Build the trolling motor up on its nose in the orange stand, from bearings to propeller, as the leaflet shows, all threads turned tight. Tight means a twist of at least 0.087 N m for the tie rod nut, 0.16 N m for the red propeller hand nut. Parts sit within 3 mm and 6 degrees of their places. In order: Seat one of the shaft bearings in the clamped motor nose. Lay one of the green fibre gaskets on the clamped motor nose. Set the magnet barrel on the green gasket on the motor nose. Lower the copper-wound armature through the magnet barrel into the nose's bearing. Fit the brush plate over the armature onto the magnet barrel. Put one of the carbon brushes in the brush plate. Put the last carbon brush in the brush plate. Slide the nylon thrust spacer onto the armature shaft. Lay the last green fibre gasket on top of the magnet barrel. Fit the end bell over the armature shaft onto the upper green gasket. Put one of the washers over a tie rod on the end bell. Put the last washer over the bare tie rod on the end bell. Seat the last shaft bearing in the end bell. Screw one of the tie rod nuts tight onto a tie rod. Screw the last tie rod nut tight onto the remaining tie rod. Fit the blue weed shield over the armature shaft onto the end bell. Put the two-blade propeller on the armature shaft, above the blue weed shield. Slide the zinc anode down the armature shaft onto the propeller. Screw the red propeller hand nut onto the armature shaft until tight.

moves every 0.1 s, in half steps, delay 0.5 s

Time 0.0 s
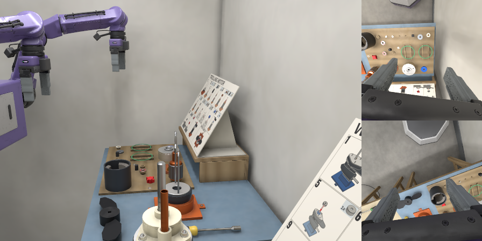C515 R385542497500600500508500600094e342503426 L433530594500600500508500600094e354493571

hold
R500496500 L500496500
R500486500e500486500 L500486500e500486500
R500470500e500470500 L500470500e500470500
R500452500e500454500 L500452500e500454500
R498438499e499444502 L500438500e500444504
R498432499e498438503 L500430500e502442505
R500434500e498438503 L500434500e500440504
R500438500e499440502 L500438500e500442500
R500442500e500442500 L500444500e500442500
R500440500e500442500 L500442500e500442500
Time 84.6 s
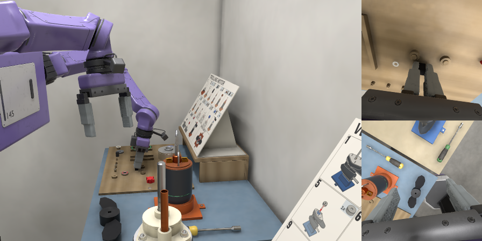C515 R459547421513598488434500425094e418494351 L456623543478598497515500401014e416516584

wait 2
L502484497
L508470491
L517454473
L529446457
L536444444
L542442438
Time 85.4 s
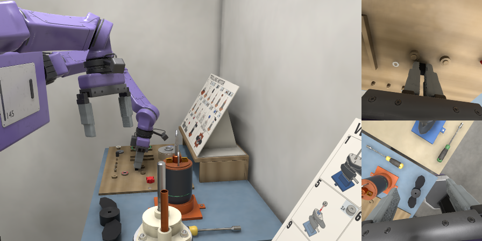C515 R459547421513598488434500425094e418494351 L456623543478598497515500401013e416516584

L543442437
L543442437
L543442437
L543442437
L543442437
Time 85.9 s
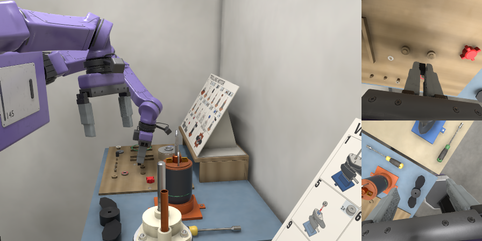C515 R459547421513598488434500425094e418494351 L461614537478598497515500401013e418513582

L544442438
L544442435
L543442437
L543444437
L543442437
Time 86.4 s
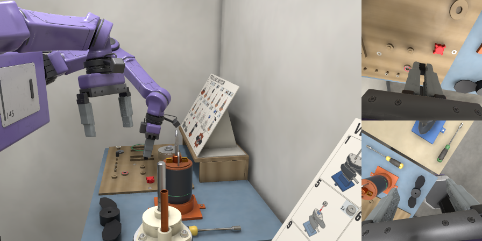C515 R459547421513598488434500425094e418494351 L470601523478598497515500401013e427507573

L543444437
L543442437
L543442437
L543442437
L543442437
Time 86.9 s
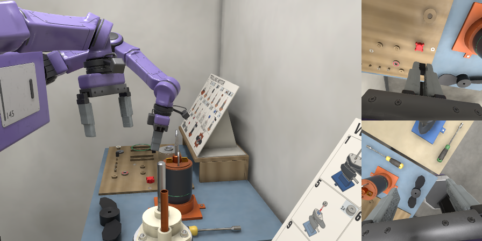C515 R459547421513598488434500425094e418494351 L477591512478597497515500401013e432503566

L543444437
L543444437
L543444437
L543442437
L543442437
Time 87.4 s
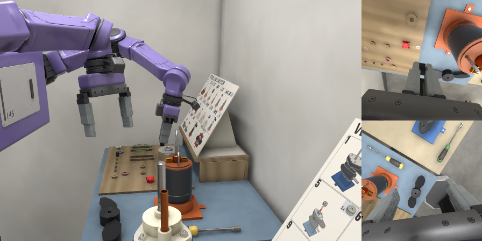C515 R459547421513598488434500425094e418494351 L486580500478598497515500401013e438500555

L543442437
L543446437
L543462437
L541486440
L530524455
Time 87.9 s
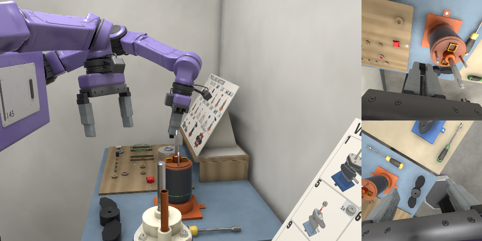C515 R459547421513598488434500425094e418494351 L494569487478597497515500401013e442497542

L517558473
L509582489
L502588497
L500580500
L500564500
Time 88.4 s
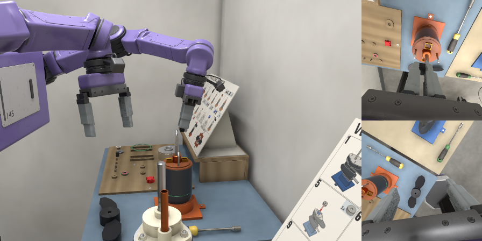C515 R459547421513598488434500425094e418494351 L503562474478597497515500401013e446500522

L500542500
L500524500
hold
hold
hold
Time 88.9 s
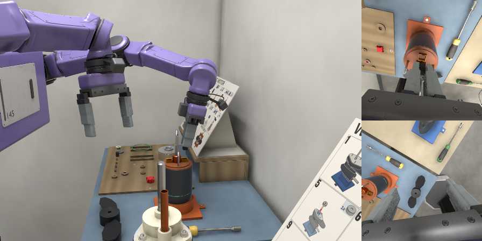C515 R459547421513598488434500425094e418494351 L504576473478597497515500401013e448507521

hold
L498504499
L497510501
L497516501
L497518501
L500516500
L500516500
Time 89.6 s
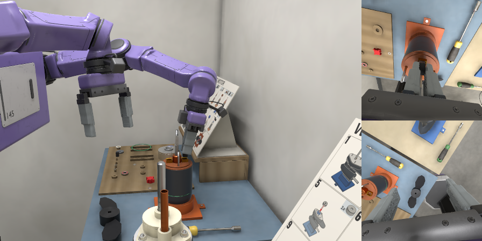C515 R459547421513598488434500425094e418494351 L504580473478598497515500401013e448509521

hold
L500506500500502500500
hold
hold
hold
